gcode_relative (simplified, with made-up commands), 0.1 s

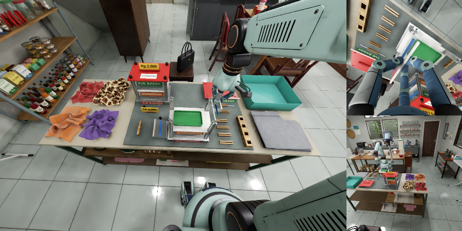R 387 34 1120, 0 -3 -100, -1 100 -3, 0, tips 0 -10 146, 6 4 145, -5 4 146. Base. Camera 43 213 1507, 55 3 -84, 5 -100 0

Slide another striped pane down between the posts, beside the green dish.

G91 G1 X0.0 Y0.0 Z-3.1 A0.0 B0.0 C0.0 S18.1
